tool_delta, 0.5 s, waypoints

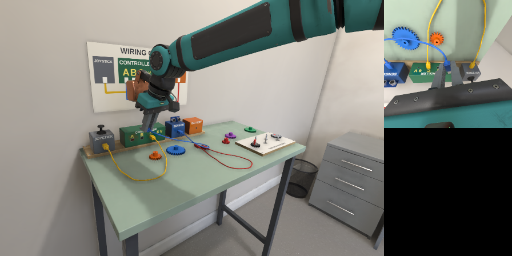R -133 210 601, -31 93 20, -56 0 -83, 14. Camera 328, 2 32 95, 100 -7 0

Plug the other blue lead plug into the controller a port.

R508515566514499533486
